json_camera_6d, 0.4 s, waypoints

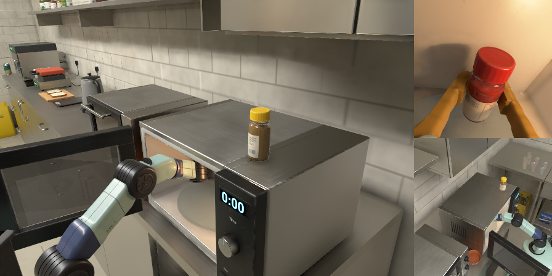R 169 104 932, 87 7 49, 45 32 -83, 38. Camera 1468, -3 -93 -37
{"arm": {"position": [0.169, 0.104, 0.932], "rotation": [0.214, -0.944, -0.250, 0.450, 0.323, -0.833], "gripper": 0.038}}

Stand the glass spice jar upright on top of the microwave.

{"arm": {"position": [0.046, 0.135, 0.869], "rotation": [0.230, -0.931, -0.282, 0.315, 0.346, -0.884], "gripper": 0.001}}
